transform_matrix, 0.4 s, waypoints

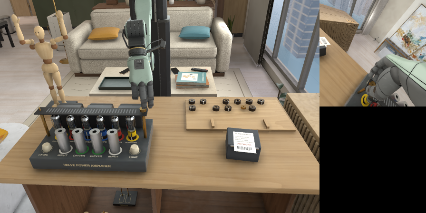R 726 69 229, 0 0 -100, 99 15 0, 25, tips 19 34 148, 31 79 149, 8 78 150, -13 48 79. Base. Camera 1511 185 703, -84 -7 -53, -6 100 -4
matrix: -0.148 0.989 0.003 0.726 0.989 0.148 0.002 0.069 0.002 0.003 -1.000 0.229; gripper: 0.025; thumb: 0.019 0.034 0.148; index: 0.031 0.079 0.149; middle: 0.008 0.078 0.150; ring: -0.013 0.048 0.079
base: 0.000 0.000 0.000

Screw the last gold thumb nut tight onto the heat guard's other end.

matrix: -0.040 0.999 -0.017 0.632 0.999 0.040 -0.008 0.205 -0.008 -0.018 -1.000 0.212; gripper: 0.028; thumb: 0.020 0.033 0.148; middle: 0.008 0.079 0.150
